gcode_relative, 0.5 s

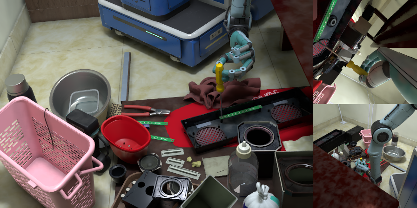R 499 530 228, 100 -6 1, 6 100 -4, 17, tips 19 39 148, 28 73 149, 8 73 149, -12 51 66, -26 49 61. Camera 1322 1165 1002, -50 -58 -65, -70 71 -10

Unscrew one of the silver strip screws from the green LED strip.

G91 G1 X-0.7 Y0.4 Z0.0 A-0.2 B-0.1 C-0.3 S1.6
